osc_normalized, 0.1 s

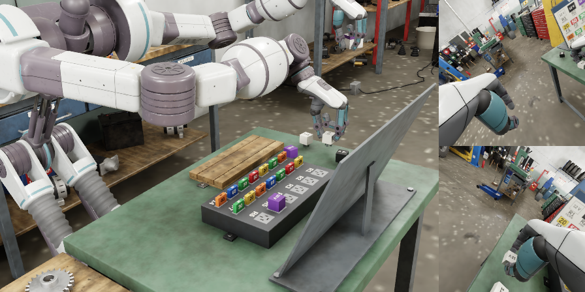R 710 358 55, 0 0 -100, 100 0 0, 10, tips 22 37 153, 23 80 154, 9 54 91. L 604 723 218, 1 0 -100, -100 4 -1, 8, tips 21 -38 153, 24 -78 155, 9 -55 92. Base. Camera 1239 -842 620, -55 72 -42, 81 59 -5

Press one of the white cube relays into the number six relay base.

[-0.003, -0.004, 0.080, 0.001, -0.001, 0.092, 1.00, 0.000, 0.009, -0.001, 0.000, 0.000, 0.000, 0.000, 0.006, -0.015, 0.000, 0.000, 0.000, 0.000, 0.000, 0.000, 0.87, 0.000, 0.000, 0.000, 0.000, 0.000, 0.000, 0.000, 0.000, 0.000, 0.000, 0.000, 0.000]
